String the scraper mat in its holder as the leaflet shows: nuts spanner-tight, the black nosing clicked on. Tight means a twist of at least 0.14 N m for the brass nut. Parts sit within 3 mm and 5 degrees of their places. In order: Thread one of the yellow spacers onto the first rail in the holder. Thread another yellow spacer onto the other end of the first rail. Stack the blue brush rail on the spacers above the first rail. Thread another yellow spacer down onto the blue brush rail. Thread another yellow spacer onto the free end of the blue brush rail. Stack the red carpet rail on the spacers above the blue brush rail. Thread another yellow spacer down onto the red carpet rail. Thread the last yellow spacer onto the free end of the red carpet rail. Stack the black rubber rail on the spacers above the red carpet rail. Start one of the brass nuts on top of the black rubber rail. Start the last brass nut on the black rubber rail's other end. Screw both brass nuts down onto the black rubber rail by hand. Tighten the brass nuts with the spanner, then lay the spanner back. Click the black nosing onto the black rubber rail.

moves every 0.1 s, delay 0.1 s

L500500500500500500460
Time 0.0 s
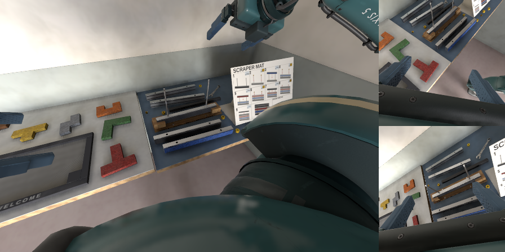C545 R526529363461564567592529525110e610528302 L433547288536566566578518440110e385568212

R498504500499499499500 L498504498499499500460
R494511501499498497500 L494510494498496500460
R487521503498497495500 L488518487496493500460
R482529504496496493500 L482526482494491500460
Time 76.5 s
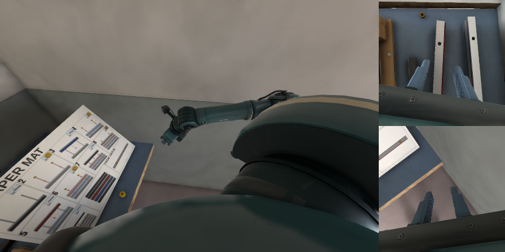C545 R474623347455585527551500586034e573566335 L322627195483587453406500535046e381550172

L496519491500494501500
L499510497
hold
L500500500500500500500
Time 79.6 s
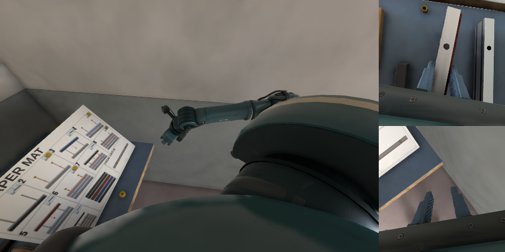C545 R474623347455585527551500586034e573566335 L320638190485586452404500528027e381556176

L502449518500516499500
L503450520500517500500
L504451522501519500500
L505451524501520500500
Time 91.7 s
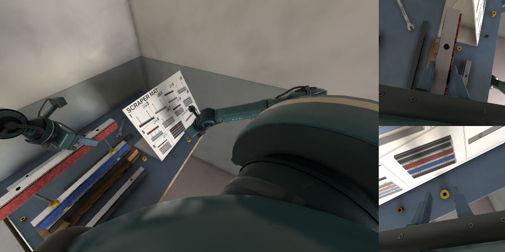C545 R499639369463587534569500573038e584560331 L416597324520587545588504452027e385551226

L500503499
L500503500
hold
hold
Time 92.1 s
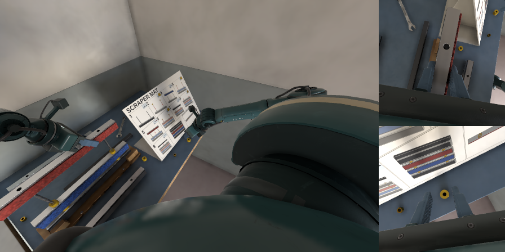C545 R499639369463587534569500573038e584560331 L416599324519587546588506452027e385551226

hold
L499505500499499498500
L499511501498498496500
L499518501498499496500
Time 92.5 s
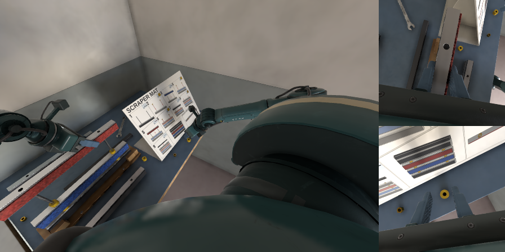C545 R499639369463587534569500573038e584560331 L416601324522587544588502452027e385553227

L499522501499499498500
L499527500
L499528500
L499525500
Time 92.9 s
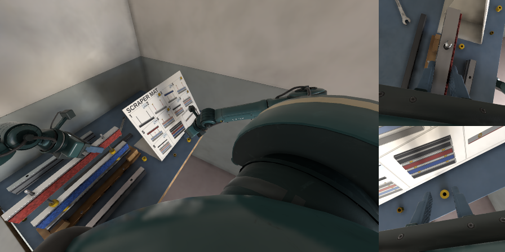C545 R499639369463587534569500573038e584560331 L415612325524587544588500452027e387558227

L499519500
L499514500
L499510500500500500517
L499505500500500500500
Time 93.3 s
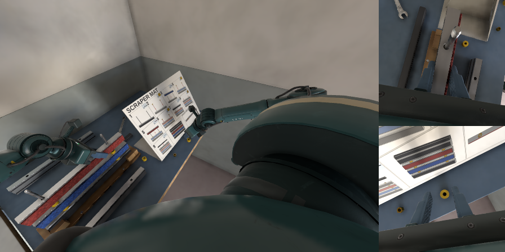C545 R499639369463587534569500573038e584560331 L415619325524586544588500452032e388562227

hold
hold
hold
hold
R499508501
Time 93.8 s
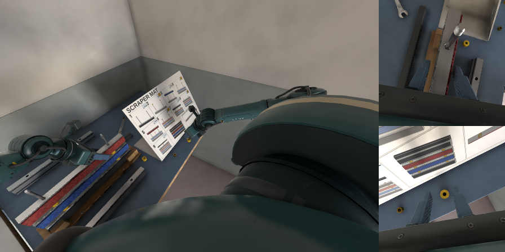C545 R499639369463587534569500573038e584560331 L415619325524587544588500452044e388562227

R499516502
R498521502
R498521502
R499517501
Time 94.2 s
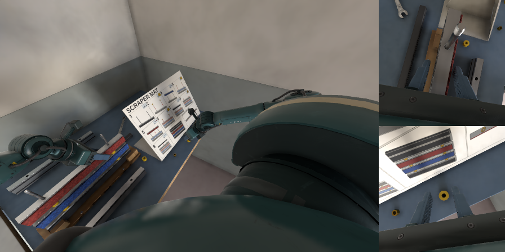C545 R498644370463587534568500573038e583563331 L415619325524587544588500452044e388562227

R499511501
R499506501
hold
R500500500
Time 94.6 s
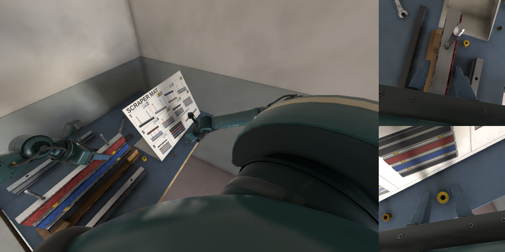C545 R497650370463587534568500573038e581567331 L415619325524587544588500452044e388562227

R501499500500500500477
hold
R500500500
hold
